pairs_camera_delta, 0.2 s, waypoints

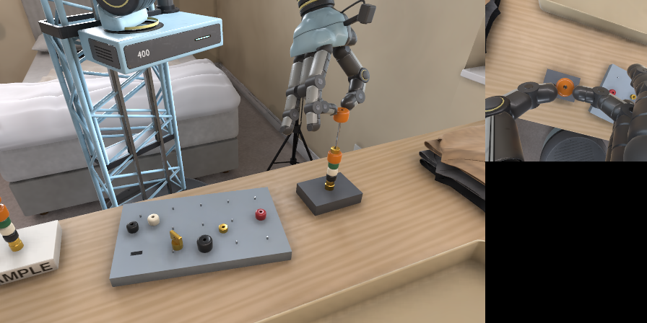R 175 -92 596, 25 96 11, -83 27 -48, 19, tips 0 -24 158, 30 95 176, 0 19 160, -30 102 174. Camera 466, -2 -83 -56

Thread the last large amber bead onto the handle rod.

position x=+1 y=+22 z=+15 rotation rx=+0.0 ry=+0.0 rz=-0.1 grip=-15 thumb thumb_x=+0 thumb_y=+4 thumb_z=-3 index index_x=+0 index_y=+0 index_z=+0 middle middle_x=+0 middle_y=-8 middle_z=-3 ring ring_x=+0 ring_y=+6 ring_z=-4
